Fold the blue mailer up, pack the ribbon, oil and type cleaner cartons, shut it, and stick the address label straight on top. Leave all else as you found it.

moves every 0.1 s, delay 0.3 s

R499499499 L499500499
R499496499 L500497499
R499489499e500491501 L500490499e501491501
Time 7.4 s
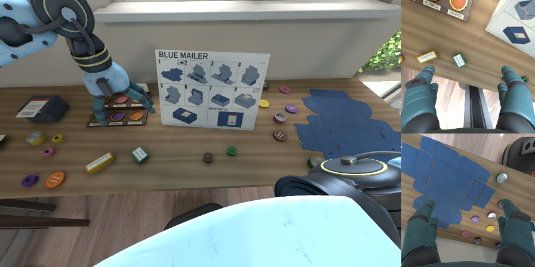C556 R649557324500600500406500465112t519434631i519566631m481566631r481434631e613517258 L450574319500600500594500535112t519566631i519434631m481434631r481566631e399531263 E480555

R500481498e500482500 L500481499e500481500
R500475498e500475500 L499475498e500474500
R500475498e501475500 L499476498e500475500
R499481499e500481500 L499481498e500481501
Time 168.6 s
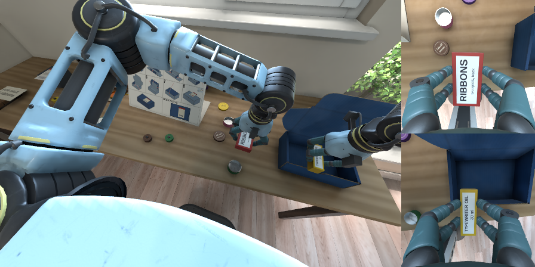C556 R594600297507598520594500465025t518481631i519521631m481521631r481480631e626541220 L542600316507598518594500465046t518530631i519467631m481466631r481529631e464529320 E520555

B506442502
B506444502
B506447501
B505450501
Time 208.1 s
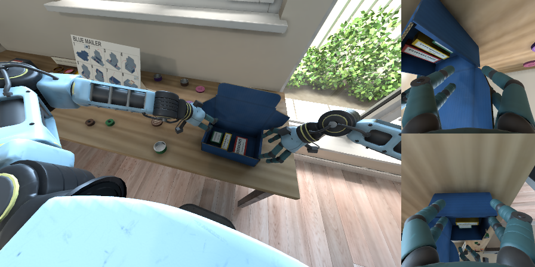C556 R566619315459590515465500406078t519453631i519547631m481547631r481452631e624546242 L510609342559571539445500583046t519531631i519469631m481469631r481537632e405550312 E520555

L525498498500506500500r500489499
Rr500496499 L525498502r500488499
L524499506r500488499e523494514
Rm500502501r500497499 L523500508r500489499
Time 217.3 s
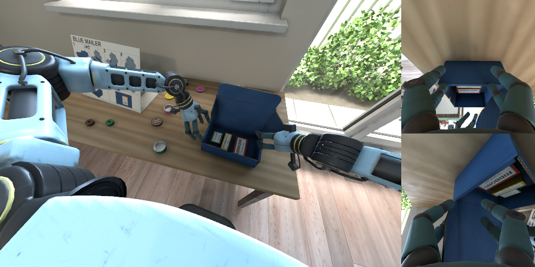C556 R562609322478571567405500469046t519469631i519530631m481531631r481461632e626549233 L503619338541590485535500594077t519547631i519453631m481454631r481546631e414546318 E520555

R482498517r500513499
R486499519r500514499
R489500521r500512499e490494524
R493501520r500507499 Lm500504501r500495501
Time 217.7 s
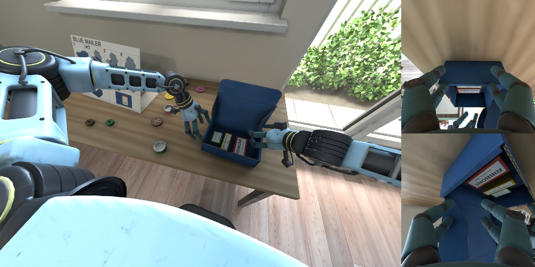C556 R555608326474571565407500463046t519469631i519530631m481531631r481468631e624548240 L503619338541590485535500594077t519547631i519453631m481454631r481546631e414546318 E520555

R497501517
R500501514r500499500 Lm500504501
R501501510r500497501
R501501507r500495501 Lm500503501r500496501
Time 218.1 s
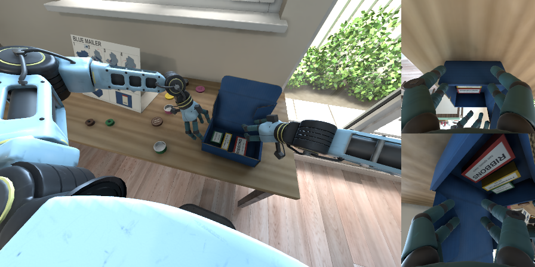C556 R552608332473571565407500462046t519469631i519530631m481531631r481477630e621546247 L503619338542590485535500594077t519547631i519453631m481454631r481546631e414546318 E520555

Rr500493501
Rr500492501
Rr500491501
Rr500491502
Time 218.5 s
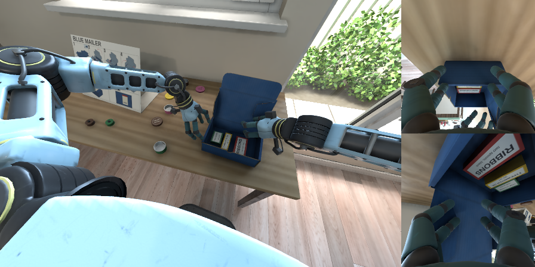C556 R552608334473571565407500462046t519469631i519530631m481531631r481476630e621546249 L503619338541590485534500594077t519547631i519453631m481454631r481546631e414546318 E520555

Rr500490502 Lm500502501
R503501495500496500500t500505500i500496500m500495500r500499501
R506501486499488500500 Lr500497501
R509500477499482500500t500501500i500499500m500498500
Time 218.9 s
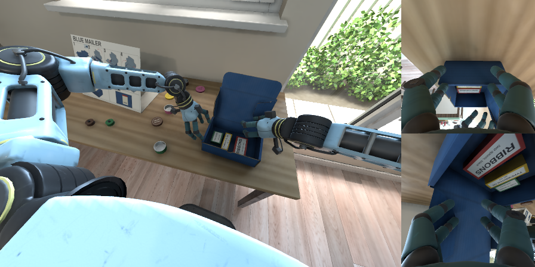C556 R552608335473571565408500462046t519469631i519530631m481531631r481473630e621546249 L503619338542590485534500594077t519547631i519453631m481454631r481546631e414546318 E520555

R511500473500478500500t500505499i500492499m500492499r500508499 Lm500502501
R515500473500478500500t500510497i500484496m500485496r500515496e512499466
R521501475500477500500t500512497i500482495m500483495r500517495e512507464
R527498476499478500500t500497501i500504501m500503501r500494501 L501507498m500501501r500498501
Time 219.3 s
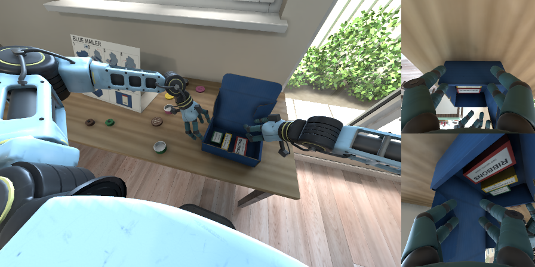C556 R554608328463571559415500447039t519473631i519527631m481527631r481475631e623545242 L503619338542590485534500594077t519547631i519453631m481454631r481546631e414546318 E520555

R528494476499478498500t500493502r500486503 L501503498
R523481476498481494500m500511503r500483504 L502500497
R512464476496485488500 L502496497
R500450482495490483500r500498500 L503495496501499501500
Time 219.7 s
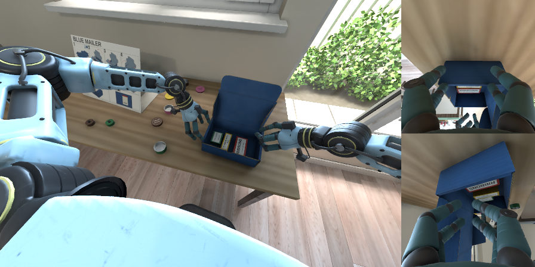C556 R562608320450572548432501427028t519477630i519520630m481520630r481480630e627548229 L503619338541590485534500594077t519547631i519453631m481454631r481546631e414546317 E520555

R489443492494492479500r500502500 L502495496r500499500
R481443505494494478500e484455537 L501498496m500499499r500501499
R476445516494494478500e474449550 L500502498r500502499
R473446523494494478500e465447554 L500505500
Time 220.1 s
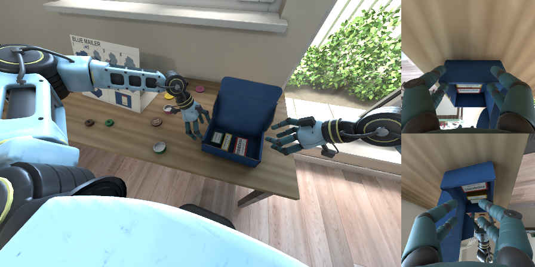C556 R563591313459584536445509417036t519474631i519526631m481526631r481472631e626543227 L504618336540590486534500594077t519547631i519453631m481455632r481545632e413545317 E520555

R471446525494494479500e457451553 L499507500
R472449528495494479500 L499507499r500501500
R474456534495494479500 L499509498
R480468542495494480500 L500510499
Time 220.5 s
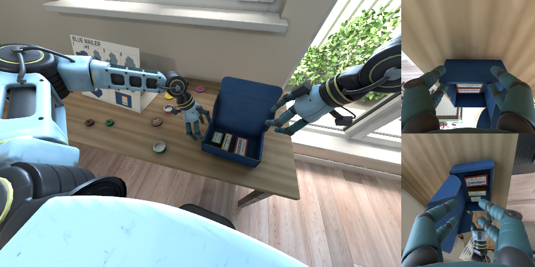C556 R556575320477593528453515413036t519474631i519526631m481526631r481474631e616525244 L504619336540590486534500594077t519547631i519453631m481453631r481546631e414545317 E520555

R486481548496495482500 L500510499500500501500
R493492545497496486500 L500511499m500499501
R497499533499498490500
R500500518500499494500 Lm500500502
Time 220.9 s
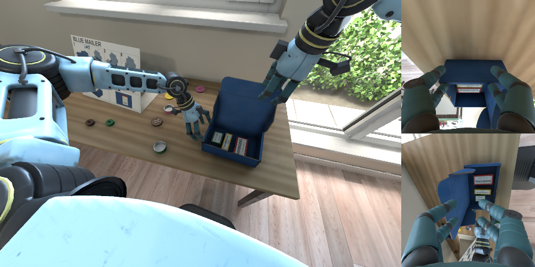C556 R549562333498598521464519409036t519474631i519526631m481526631r481474631e596515261 L504619337541590486533500594077t519547631i519453631m481453630r481547631e414545318 E520555

R502501507
Lm500501502
hold
Lm500501502r500499501
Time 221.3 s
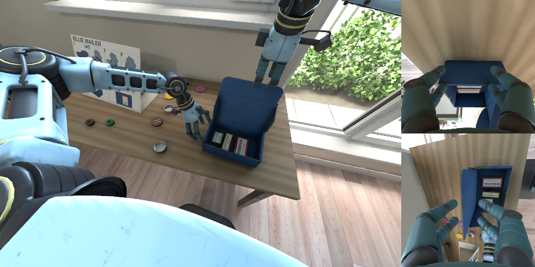C556 R549562342508598519467520408036t519474631i519526631m481526631r481474631e587516268 L504619337541590485534500594077t519547631i519453631m481452631r481548631e414546318 E520555

hold
hold
Lm500501501
R503500500 Lr500498501
Lm500502501
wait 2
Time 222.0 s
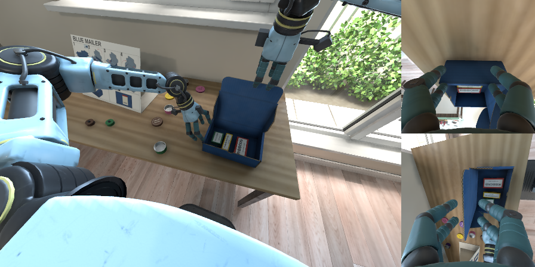C556 R549562342507598519467521408036t519474631i519526631m481526631r481474631e587516268 L504619337541590485534501594077t519547631i519453631m481452631r481548631e414546318 E520555

hold
R502504500t500504500i500495500m500495500r500505500
R503508501
R503512501t500504500i500495500r500505500 Lr500497502
R504512502t500504500i500495500m500495500r500505500
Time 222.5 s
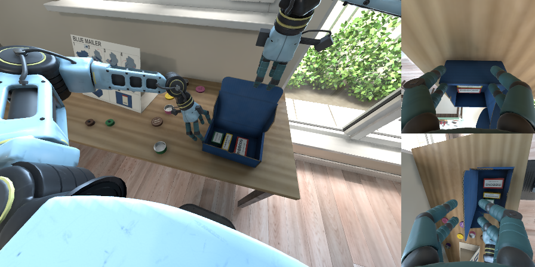C556 R549562342507598519467521408035t519475631i519525631m481525631r481475631e588516268 L504619337541590485534501594077t519547631i519453631m481453631r481548631e414546318 E520555

R504512502t500504500i500495500m500495500r500505500
R504512502t500504500i500495500r500505500 Lr500497501
R503512502t500504500i500495500m500495500r500505500 Lm500503501
R503512502t500504500i500495500m500495500r500505500 L502510498
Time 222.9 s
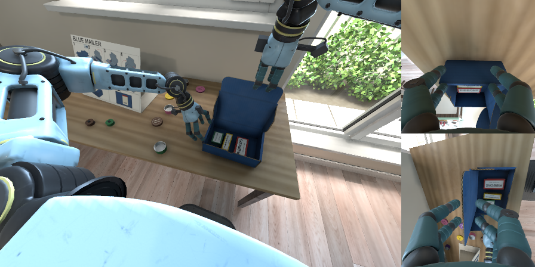C556 R550566343507598519467521408022t519481631i519518631m481518631r481481631e589517268 L504619337542590485533500594077t519547631i519453631m481452631r481548632e414546318 E520555

R503512502t500504500i500495500r500505500
R503511501t500504500i500495500m500495500r500505500
R503508501500501500500t500504500i500495500m500495500r500505500 Lr500497500
R502504500t500504500i500495500r500505500
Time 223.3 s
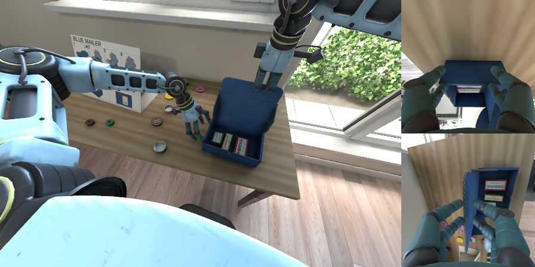C556 R551571344507598519467521408011t519486631i519513631m481513631r481487631e589519269 L504619337542590485533500594077t519547631i519453631m481452631r481547632e414546318 E520555

Rt500504500i500495500m500495500r500506500
Rt500504500i500495500m500495500r500506500 Lr500496501
Rt500504500i500499500m500495500r500501500 Lm500504502
Rt500502499i500495498m500496498r500506497
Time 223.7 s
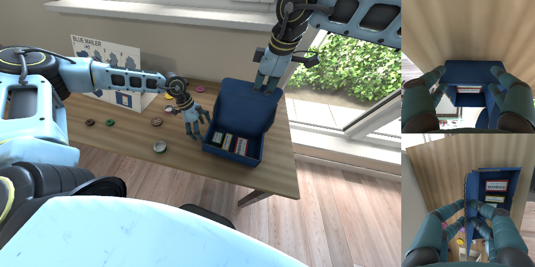C556 R551572344508598519466521408003t519490631i519508631m481509631r481491632e590520269 L504619337542590485534500594077t519547631i519453631m481452631r481547631e414546318 E520555

Rt500508496i500486493m500487493r500515492
Rt500513493i500478488m500479488r500524487 Lm500505501
Rt500514492i500476485m500477486r500525485
Ri500477486m500478487
Rt500513493r500524486
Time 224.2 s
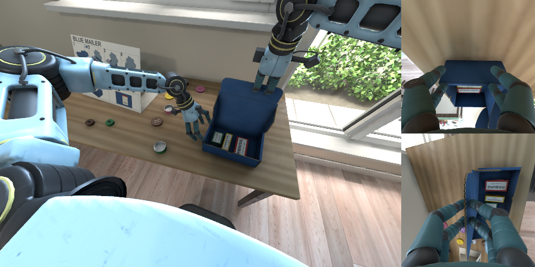C556 R551572344508598519466521408000t519492630i519507631m481507631r481493631e590519269 L504619337542590485534500594077t519547631i519453631m481452631r481548631e414546318 E520555

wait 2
R501499500 Lr500495501
hold
R500499500
Lm500506502
hold
R501499500
hold
R500500496504500499500
R497502490511500496500 Lm500507501
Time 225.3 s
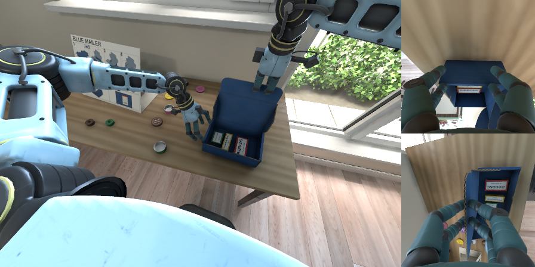C556 R551572344508598519466521408000t519493630i519506631m481506630r481493631e589520269 L504619337542590485534500594077t519547631i519453631m481452631r481547631e414546318 E520555

R495504483518499494500 Lr500495501
R494505481521499492500e512480475
R494507482522499492500 Lr500494501
R495509486522500492500
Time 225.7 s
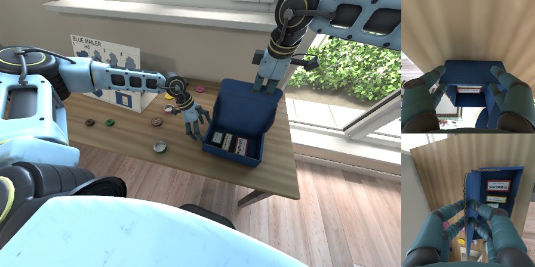C556 R550572341511595529467531411000t519492630i519506631m481506630r481493631e592517266 L504619337542590485534500594077t519547631i519453631m481452631r481548631e414546318 E520555

R496512489522500492500
R498514492521500492500i500479488m500480488 Lr500493501
R500517497521500492500
R503521505521500492500 Lr500492501
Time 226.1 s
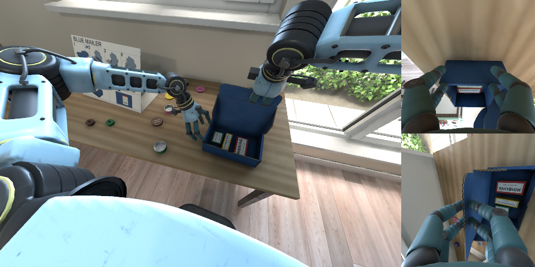C556 R549574337520582554472557423000t519491630i519505630m481505630r481492631e594511259 L504619337541590485533500594077t519547631i519453631m481453631r481548631e414546318 E520555

R506526512520500492500
R508530518518499493500 Lr500491501
R508530521515499494500e485513522
R508527519512499496500i500479487m500480488e487514521 Lm500505502r500491501
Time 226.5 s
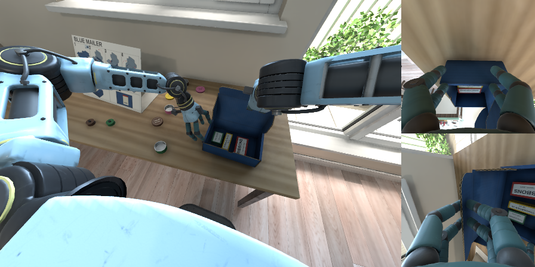C555 R549577337527563573478578441000t519491630i519504629m481504629r481491632e591509260 L504619337541590485533500594077t519547631i519453631m481454631r481549631e415546319 E520555

R506523515508500497500 Lr500491501
R504517510t500513494i500477485m500478486
R503511506501500499500
R502507503
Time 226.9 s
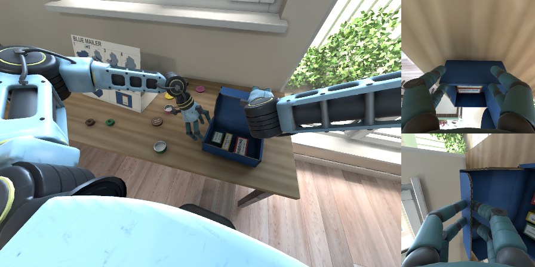C556 R551585344530547583484588456000t519492629i519506631m481506631r481492631e587512266 L504619337541590485533500594077t519547631i519453631m481453631r481547631e414546318 E520555

Rt500512495i500476485m500477486r500524487
R501505501
Lr500491501
Rm500476484 Lm500507501
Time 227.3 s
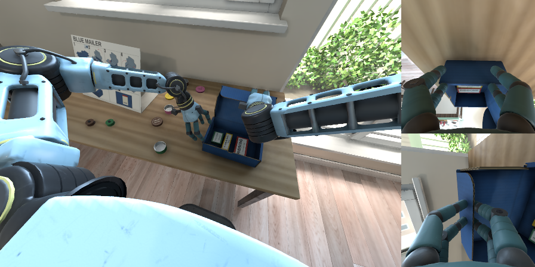C556 R551586345530546584484589457000t519493629i519506631m481507631r481492631e586514267 L504619337541590485533501594077t519547631i519453631m481452631r481547631e414546318 E520555

R500501499t500506498i500487494m500487494r500512495
R499494495496500501500t500500499i500500499m500500501r500501500
R498486492494500502500t500498500i500502500m500502500r500498500
R497481491494500502500t500496500i500504499m500504499r500496500
R496479489495501501500t500488501i500513500m500513499r500488500
R495479485496501501500t500480502i500518500m500518500r500481500
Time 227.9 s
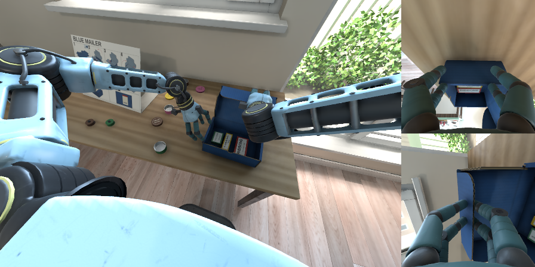C556 R551584343529548583484588455001t519491629i519508631m481508632r481491631e587512265 L504619337542590485533500594077t519547631i519453631m481452631r481547631e414546318 E520555

R494479480496500501500t500487501i500515500m500515500r500486500e502485482 Lm500508501
R493479476496500501500t500494501m500508500r500492500
R495473480489501504500i500503500m500503500
R498462489478501507500
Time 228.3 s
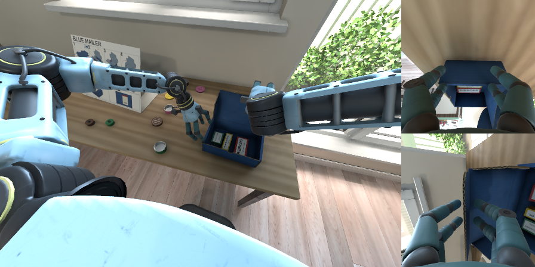C556 R548576337529554579482584450034t519474631i519524631m481524631r481475631e589508260 L504619337542590485533500594077t519547631i519453631m481452631r481547631e414546318 E520555

R502456500468501512500
R504459509461500515500 Lm500508502
R505477516458500517500t500499500 Lm500509502
R507500522457499517500
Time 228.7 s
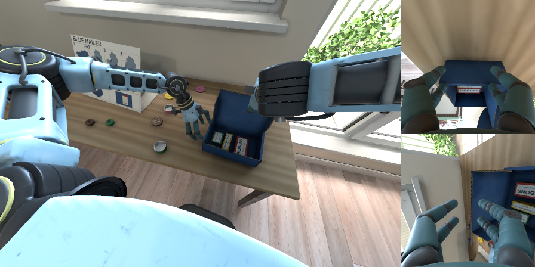C556 R548566333526570566476571434035t519475631i519526631m481526631r481474631e592505253 L504619337542590485533500594077t519547631i519453631m481452631r481547631e414546318 E520555

R509520525459499516500
R510529525462499515500
R509527521469500512500
R506519514479500508500 Lr500491502
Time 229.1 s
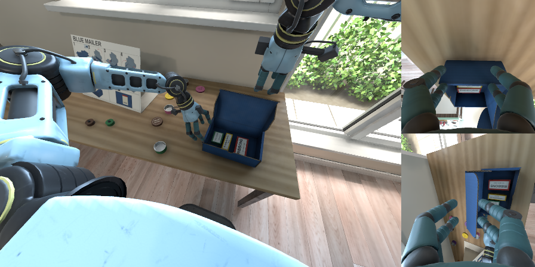C556 R549563338509597523467524409036t519474631i519526631m481526631r481474631e590513265 L504619337542590485533500594077t519547631i519453631m481452631r481547631e414546318 E520555

R504510507490501504500
Lm500510502
Lm500511501r500492501
R502500500500500500500
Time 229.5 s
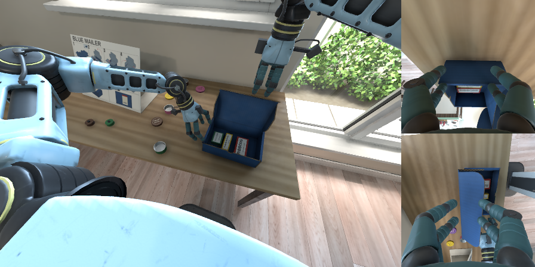C556 R551570343498600492466492406036t519474631i519526631m481526631r481474631e580524276 L504619337542590485533500594077t519547631i519453631m481452631r481546631e414545317 E520555

hold
hold
hold
Lm500511501
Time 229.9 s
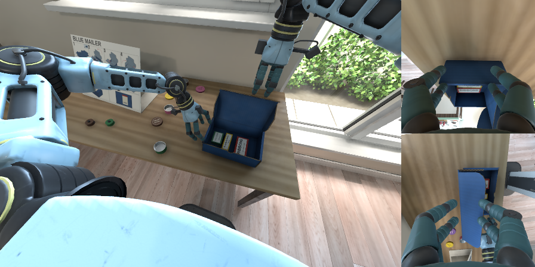C556 R551571343497600491466491406036t519474631i519526631m481526631r481474631e580525277 L504619337542590485533500594077t519547631i519453631m481452631r481547631e414546318 E520555

hold
R501501500
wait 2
R492508502 Lr500491500
R484515504
R479521504 Lm500512501
R481522502
R488522498501499500500
R494521494502500500500
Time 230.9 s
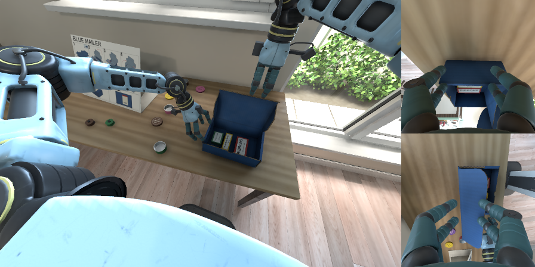C556 R547574344497600491466491406036t519474631i519526631m481526631r481474631e577527279 L504619337542590485533500594077t519547631i519453631m481452631r481547631e414546318 E520555

R496519489506500498500m500501500
R495518483509500497500
R493516477514500495500
R491516472516500494500e523477477
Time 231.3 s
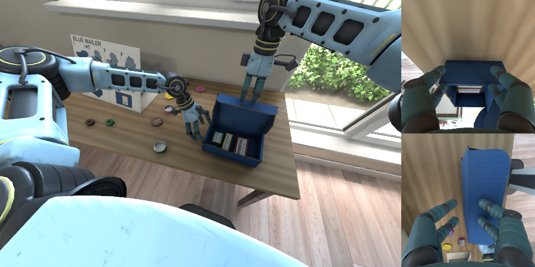C556 R543581344498600493466492406036t519474631i519526631m481526631r481474631e579528279 L504619337541590485533501594077t519547631i519453631m481453631r481548631e414546318 E520555

R491517470517500494500
R491520471515500495500 Lr500490502
R492523474513500496500
R493526476512500496500 Lr500489502
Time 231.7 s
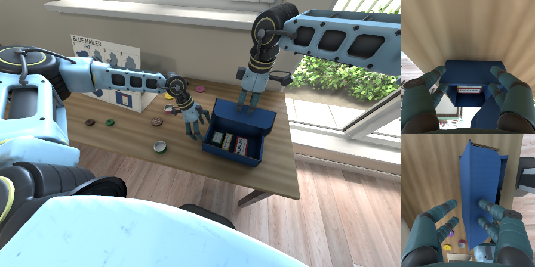C556 R540586336504600509466510406036t519474631i519526631m481526631r481474631e587521272 L504619337541590485533501594077t519547631i519453631m481453631r481548631e414546318 E520555

R495528480511500496500 Lm500511502
R496529483511499496500
R497529487511499497500
R498529490511500497500i500499500 Lr500488501
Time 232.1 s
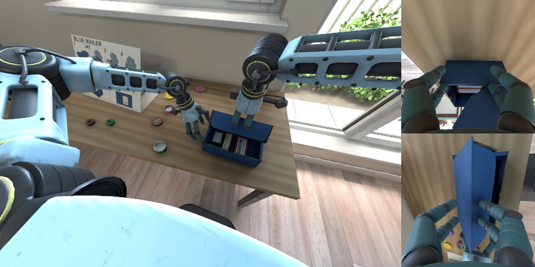C556 R537594327510596526467528410037t519474631i519527631m481527631r481474631e589516268 L504619337542590485533500594077t519547631i519453631m481453631r481548631e415546318 E520555

R499528493510500497500i500498500m500498501
R499526493510500496500i500498500
R500522494509500497500m500497501 Lm500510501
R499519494507500497500i500497500m500497500e484499507 Lr500488500
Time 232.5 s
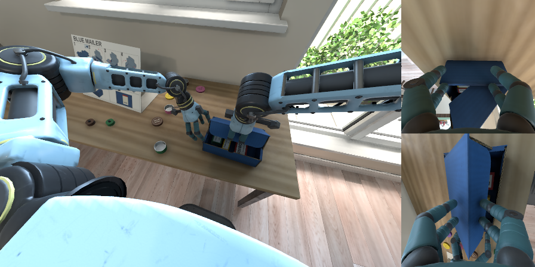C556 R535602323513592537469539413038t519474631i519528631m481528631r481474631e585515269 L504619337542590485533500594077t519547631i519453631m481454631r481548631e414546318 E520555

R499517493503500499500e489500506
R499514492500500500500t500501500m500496499r500501500
R500510494498500501500
Ri500495499m500495499
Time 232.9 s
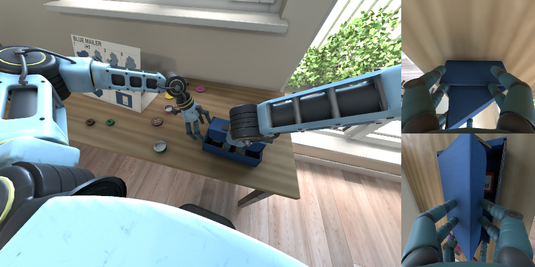C556 R534609320517588545470548417039t519473631i519528631m481528632r481473631e581514271 L504619337542590485533500594077t519547631i519453631m481453631r481547631e415546318 E520555

Rt500504499i500494499m500493498r500506499
Rt500507498i500489497m500488497r500511497
Rm500489497
Ri500490498r500510498 Lm500511501r500490501
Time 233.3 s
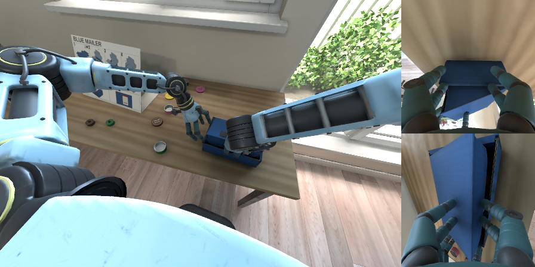C556 R534612318516588544470547417040t519472631i519528632m481528632r481472632e580515271 L504619337542590485533500594077t519547631i519453631m481453631r481546631e415546318 E520555

Ri500492498
hold
Rm500493498
L502506498t500490500i500510500m500514500r500485500
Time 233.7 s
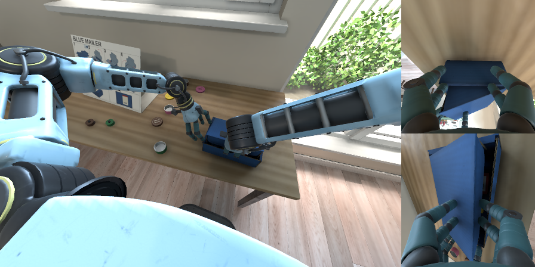C556 R534612318516588544470547417035t519474630i519525631m481525631r481474631e580515271 L504619337542590485533500594077t519547631i519453631m481453631r481547631e415546318 E520555

L501500499t500488500i500511500m500513500r500487500
R501501499499500500500i500494499r500507499 L497492500t500488500i500511500m500512500
R501501499498500501500t500504500m500494499 L490482502t500488500i500511500m500512500r500487500
Rt500503500r500506499 L477472504502500501500t500488500i500512500m500512500r500488500
R500502498497500501500t500502500i500495499m500495499r500505499 L463466504503500501500t500489500i500512500m500512500r500488500
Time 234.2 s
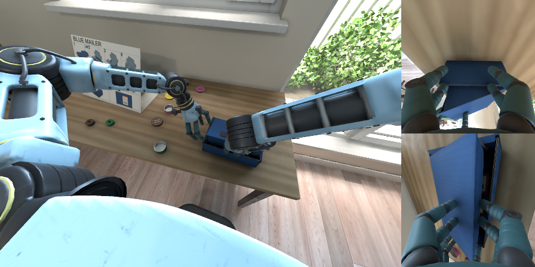C556 R534612318516588544470547417035t519474630i519525631m481525631r481474631e580515271 L504619337541590485533500594060t519538631i519461631m481459631r481541631e414545317 E520555

R500503497494500502500t500501500i500496499m500496499r500503499 L456465503507498501500t500495500i500506500m500511500r500490500
R500505496488501504500i500498499m500497499r500502500 L457466500513497502500t500496500i500506500m500505500r500495500
R500505496483501506500t500501500m500498500 L464471502517495503500t500498499i500503499m500502499
R500505496480500507500t500503499i500495499m500495499r500506499 L471480509520495504500t500493498i500510497m500507498r500493498
